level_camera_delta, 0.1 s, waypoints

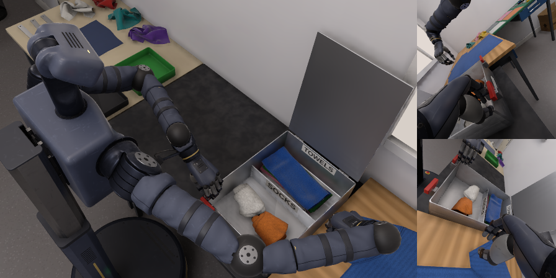R 349 1049 450, 9 100 -4, -40 7 91, 24, tips 15 27 124, 21 67 125, 4 66 125, -13 67 122, -27 69 109. L -24 1117 635, 12 98 -13, -66 18 73, 11, tips 15 -34 124, 21 -60 125, 4 -60 125, -12 -61 122, -28 -63 110. Base. Camera 2062, -1 79 61, 100 1 0

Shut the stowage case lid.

R500501499500500500499t500500500i500500500m500501500r500500500l500500500 L501483506500500499521t500512500i500487500m500489500r500489500l500490500 B500500500
